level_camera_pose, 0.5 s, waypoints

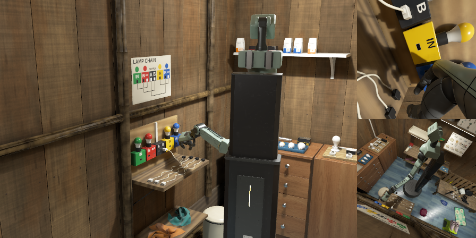R 56 755 2385, 16 81 57, -89 -14 44, 14, tips 19 33 148, 20 80 150, 8 52 89, -13 48 79. Base. Camera 843, 0 22 97, 100 0 0
R514689846516581557411486544014t500500500i500500500m500500500r500500500 B500500500

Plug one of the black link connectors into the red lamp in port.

R513696850518575564404499528014t500500501
